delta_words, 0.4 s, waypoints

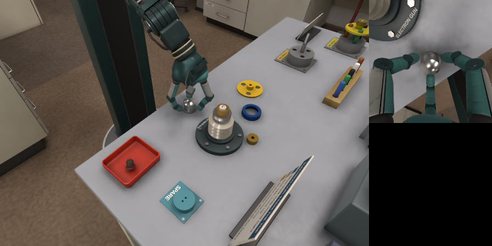R 5 490 521, 0 100 0, -87 0 49, 49, tips 0 -33 152, 29 17 153, -28 16 152. Base. Camera 516, -2 74 67, 100 2 0

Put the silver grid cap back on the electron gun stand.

R right 0 close 9t500504501i495497500m503498501 B500500500
